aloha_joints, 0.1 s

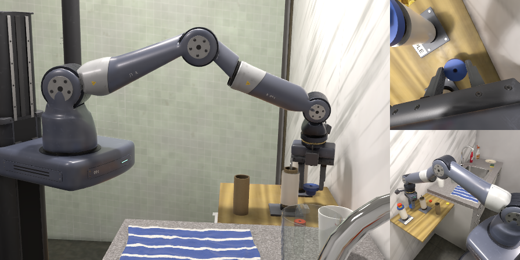R joints -24 77 34 10 67 101, 650 304 58, -3 16 -99, 99 17 0, 42. Torso joints 515. Base. Camera 942 -938 476, -46 86 -21, 88 47 1
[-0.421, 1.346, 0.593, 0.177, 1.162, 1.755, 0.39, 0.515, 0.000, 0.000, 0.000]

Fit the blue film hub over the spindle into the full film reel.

[-0.412, 1.217, 0.714, 0.175, 1.165, 1.792, 0.26, 0.515, 0.000, 0.000, 0.000]
